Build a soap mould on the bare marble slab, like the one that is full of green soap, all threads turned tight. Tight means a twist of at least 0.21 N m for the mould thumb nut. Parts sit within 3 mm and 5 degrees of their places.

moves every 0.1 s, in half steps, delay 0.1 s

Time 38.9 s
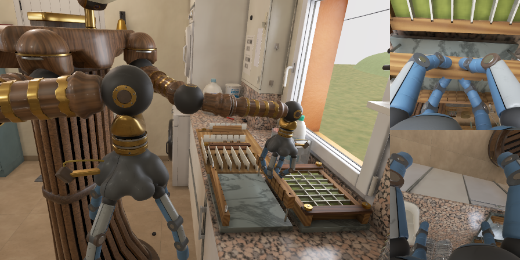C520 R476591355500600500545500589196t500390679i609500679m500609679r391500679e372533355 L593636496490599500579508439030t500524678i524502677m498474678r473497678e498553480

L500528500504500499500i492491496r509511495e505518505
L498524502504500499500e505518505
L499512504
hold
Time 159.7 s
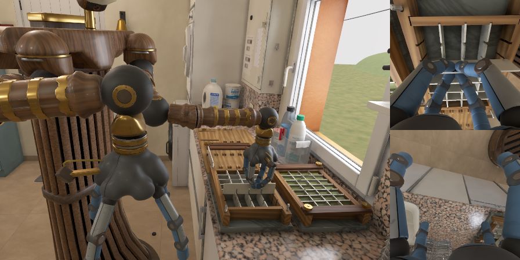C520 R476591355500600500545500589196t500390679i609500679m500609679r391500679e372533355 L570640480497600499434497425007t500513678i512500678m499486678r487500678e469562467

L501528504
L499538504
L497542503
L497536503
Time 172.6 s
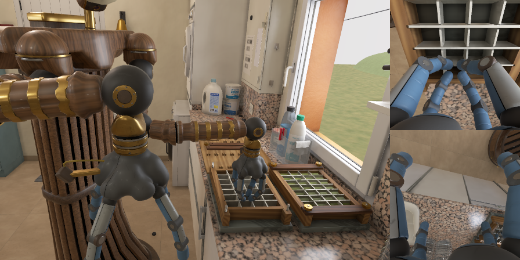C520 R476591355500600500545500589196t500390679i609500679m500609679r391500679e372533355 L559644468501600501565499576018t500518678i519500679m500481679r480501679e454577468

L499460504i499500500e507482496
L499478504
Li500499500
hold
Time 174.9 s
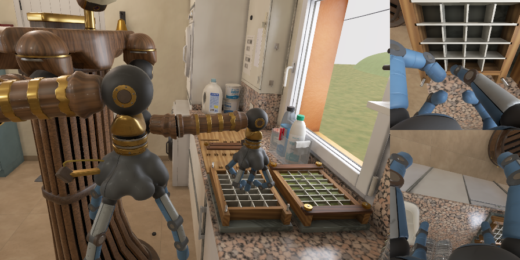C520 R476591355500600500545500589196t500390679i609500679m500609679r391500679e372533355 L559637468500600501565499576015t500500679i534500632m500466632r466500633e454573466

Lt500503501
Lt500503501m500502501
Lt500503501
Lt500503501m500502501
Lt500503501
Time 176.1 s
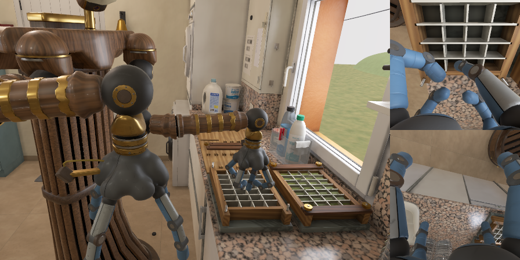C520 R476591355500600500545500589196t500390679i609500679m500609679r391500679e372533355 L559637468500600501565499576020t500512683i534500632m500472636r466500633e454573466

L507492537500496500500t500503501
L515490566500492500500t500503501m500502501
L522492596500488500500t500503501e537500508
L524494615498486500500t500503501m500502501e545500510
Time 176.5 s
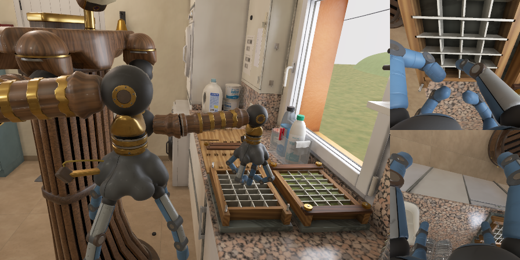C520 R476591355500600500545500589196t500390679i609500679m500609679r391500679e372533355 L561636478501600501561499579022t500516684i534500632m500474637r466500633e457574467

L525494619498486500500t500503501e553504515
L526496621500486500500t500503501m500502501e557508518
L525498619502486500500t500503501e562506521
L525500619502484500500t500503501m500502501e563510525
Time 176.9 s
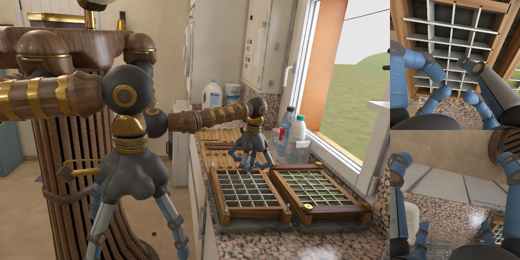C520 R476591355500600500545500589196t500390679i609500679m500609679r391500679e372533355 L568635504500600500552500585023t500519685i534500632m500476638r466500633e468574470

L525498619500484500500t500503501e570504529
L525500619500486500500t500503501m500502500e573502533
L526500621502486500500t500503501m500502500e574506538
L528500621502484500500t500503501e576510544
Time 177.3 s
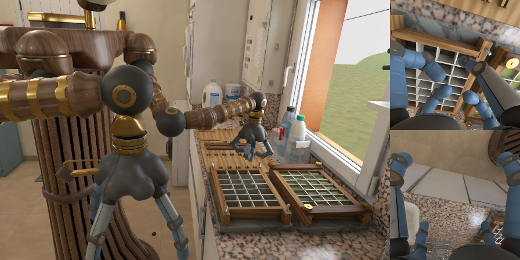C520 R476591355500600500545500589196t500390679i609500679m500609679r391500679e372533355 L574635529500600500543500590025t500523686i534500632m500478639r466500633e483574476

L527500619500484500500t500503501m500502500e579502548
L525500619500484500500t500503501e575502551
L525500619502484500500t500503501m500502500e575502557
L525500619502484500500t500503501e573502561
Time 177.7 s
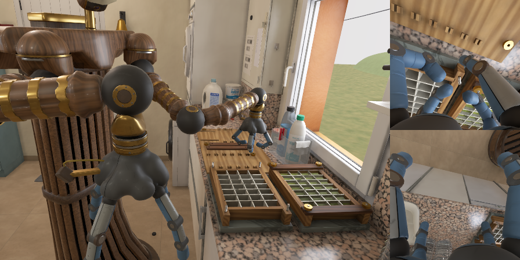C520 R476591355500600500545500589196t500390679i609500679m500609679r391500679e372533355 L580635555500600500531500595026t500526687i534500632m500480639r466500633e500575486

L525500619500484498500t500503501m500502500e572500566
L525502619500484498500t500503501e572498572
L525502619502482500500t500503501m500502500e569498577
L525500619502480500500t500504501e565496579
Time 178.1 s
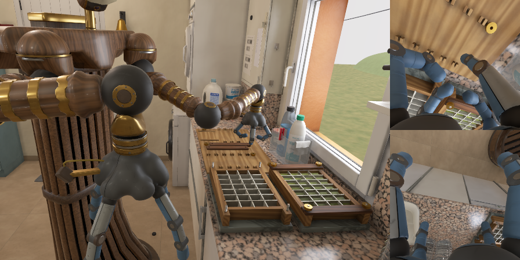C520 R476591355500600500545500589196t500390679i609500679m500609679r391500679e372533355 L586636581499600500519500598028t500530689i534500632m500482639r466500633e517574501

L525500619500480498500m500502500e562494584
L527500619500476498500t500504501e557492588
L527500619502472498500t500504500m500502500e554490592
L525504619502476498500t500504500m500502500e548492596
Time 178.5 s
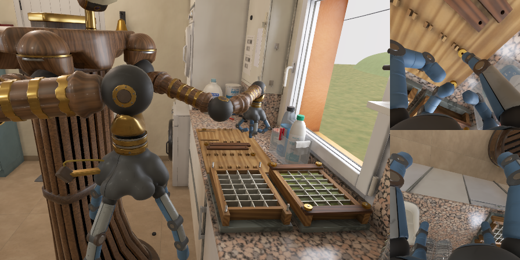C520 R476591355500600500545500589196t500390679i609500679m500609679r391500679e372533355 L592636606499600500502500600031t500534690i534500632m500484639r466500633e531573520

L525508619502486498500t500504500e544496603
L526520613t500504500m500502500e535502601
L527538601t500504500m500502500e526510597
L522548577t500504500
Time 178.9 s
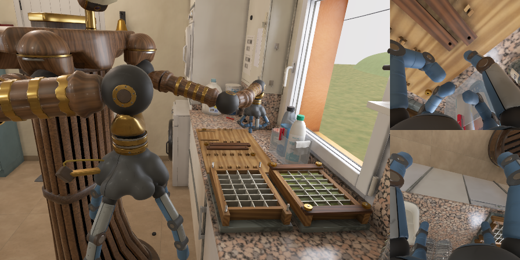C520 R476591355500600500545500589196t500390679i609500679m500609679r391500679e372533355 L598639631499600500493500600034t500539690i534500632m500486639r466500633e541571542

L515546546t500504500m500502500
L506534519502500498500t500504500m500502500
L501514504t500504500
Lt500504500
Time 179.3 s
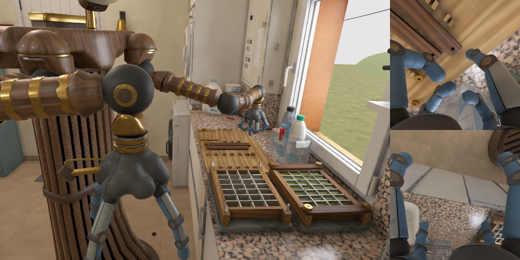C520 R476591355500600500545500589196t500390679i609500679m500609679r391500679e372533355 L602648641500600500493500600036t500544690i534500632m500488639r466500633e543575555

Lt500503500m500501501
L498500500500500500500t500503500
Lt500503500
Lt500503500m500500501
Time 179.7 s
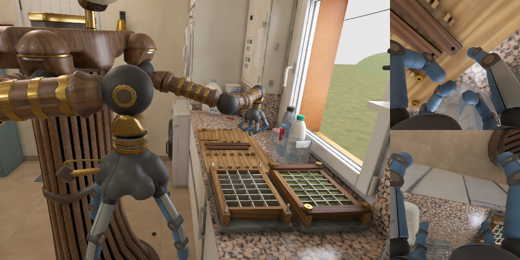C520 R476591355500600500545500589196t500390679i609500679m500609679r391500679e372533355 L602648640500600500493500600040t500548690i534500632m500489640r466500633e543575554

Lt500503500m500500501
Lt500503500m500500501
L498498498t500503500m500500501
L497498497t500503500m500500501
Lt500503500m500500501
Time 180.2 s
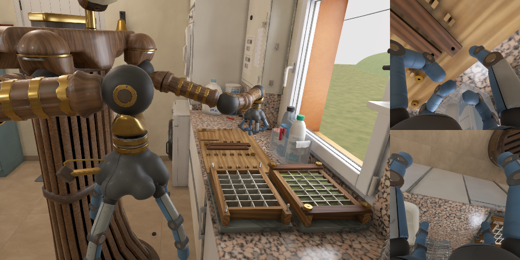C520 R476591355500600500545500589196t500390679i609500679m500609679r391500679e372533355 L602648640500600500493500600044t500553690i534500632m500489641r466500633e543575554

Lt500503500m500500501
Lt500503500m500500501
Lt500503500m500500501
Lt500503500m500500501
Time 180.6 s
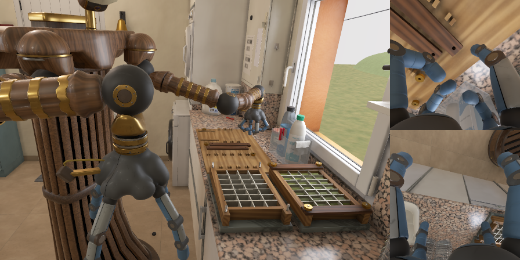C520 R476591355500600500545500589196t500390679i609500679m500609679r391500679e372533355 L602648640500600500493500600048t500557690i534500632m500489642r466500633e543575554

Lt500503500m500500502
Lt500503500
Lt500503500
Lt500503500m500499502
Lt500503500
hold
Lm500500502
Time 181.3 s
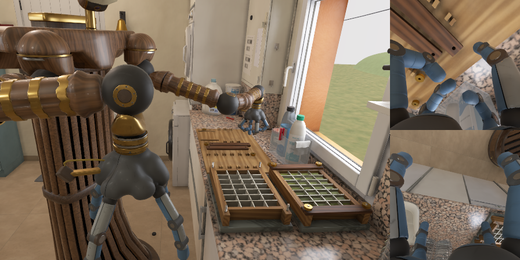C520 R476591355500600500545500589196t500390679i609500679m500609679r391500679e372533355 L602648640500600500493500600056t500563690i534500632m500488646r466500633e543575554

hold
Lm500500501
Lm500499502
hold
hold
Lm500499502
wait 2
Lm500499501
Lm500499501
hold
Lm500500501
Lm500500501
Lm500500501
Lm500500501
Lm500500501
Lm500500501
Lm500500501
Lm500499501
Lm500499501
Lm500499501
hold
Lm500500501
Lm500500501
Lm500500501
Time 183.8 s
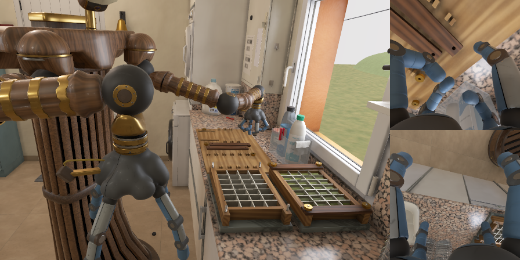C520 R476591355500600500545500589196t500390679i609500679m500609679r391500679e372533355 L602648640500600500493500600060t500563690i534500632m500484656r466500633e543575554

Lm500500501
Lm500499501
Lm500499501
Lm500499501
hold
Lm500500501
Lm500500501
L497504503m500500502
L492518508m500499502
L485532514
L479544517m500499502e496520509
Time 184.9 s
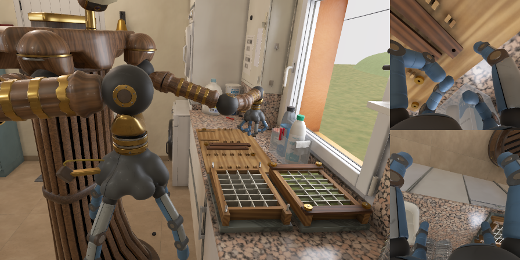C520 R476591355500600500545500589196t500390679i609500679m500609679r391500679e372533355 L601651641500600500493500600061t500563690i534500632m500483659r466500633e543576554

L481550517e494522510
L488550509m500499502e494524510
L493544506m500499502
L497532503
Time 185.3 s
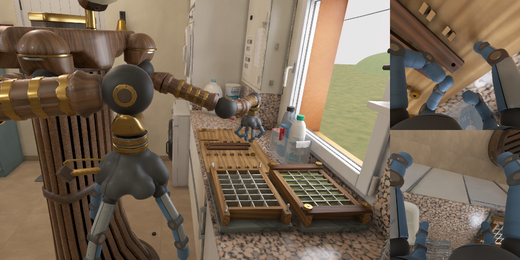C520 R476591355500600500545500589196t500390679i609500679m500609679r391500679e372533355 L598661643500600500493500600062t500563690i534500632m500482661r466500633e542581556

L496528501m500499502
L498536498t500501500m500499502
L498540500m500499502
L498540502m500499502
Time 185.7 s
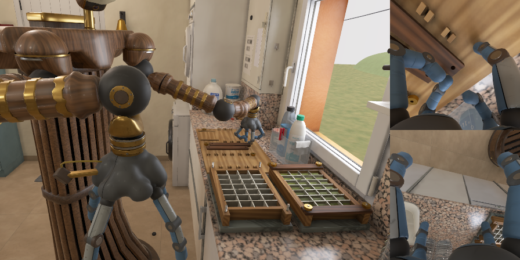C520 R475592354500600500545500589196t500390679i609500679m500609679r391500679e372533355 L598663643500600505493495600063t500563689i534500632m500480663r466500633e540584555

Lm500499502
Lm500498502
Lt500501500
L496532501m500496505
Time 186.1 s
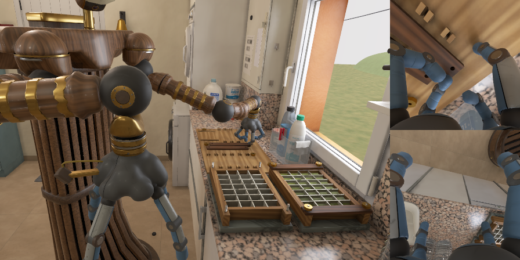C520 R476592355500600500545500589196t500390679i609500679m500609679r391500679e373533355 L598664643500600508492492599063t500561689i534500632m500479666r466500633e540585554

L496520501
L497506503t500501501m500496505
L497490503m500496504e513474522
L497478503m500496504
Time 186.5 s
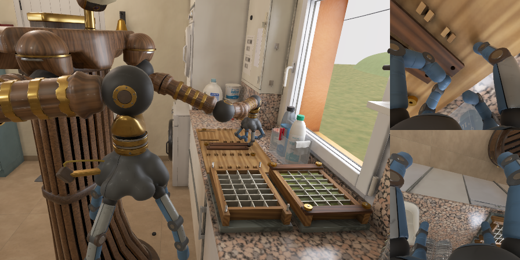C520 R476591355500600500545500589196t500390679i609500679m500609679r391500679e373533355 L598663643500600505493495600068t500562689i534500632m500474671r466500633e540585554

L497470503m500495504
L496472501m500495504
L496484499m500495504
L498494500m500496503
